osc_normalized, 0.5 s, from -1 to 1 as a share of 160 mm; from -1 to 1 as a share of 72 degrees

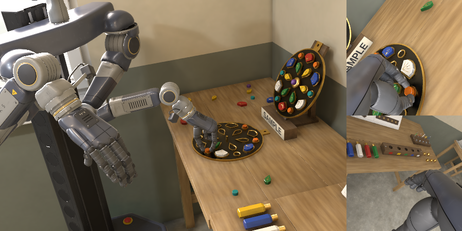R 478 -350 314, 0 0 -100, 100 0 0, 96, tips 15 -12 123, 21 106 124, 4 106 125, -13 107 122, -28 104 102. L 414 171 23, 0 0 -100, -93 -36 0, 5, tips 16 -32 124, 17 -59 126, 7 -45 63, -10 -43 56, -22 -42 51. Base. Camera 969 -790 752, -51 72 -47, 84 52 -12

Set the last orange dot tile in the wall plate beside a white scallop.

[0.000, 0.000, 0.000, 0.000, 0.000, 0.000, -1.00, 0.000, 0.000, 0.000, 0.000, 0.000, 0.000, 0.000, 0.000, 0.000, 0.000, 0.000, 0.000, 0.000, 0.000, 0.000, -0.001, 0.001, -0.009, 0.000, 0.000, 0.000, 0.74, -0.018, 0.123, 0.022, -0.007, -0.115, 0.024, 0.000, 0.000, 0.000, 0.000, 0.000, 0.000, 0.000, 0.000, 0.000, 0.000, 0.000, 0.000]
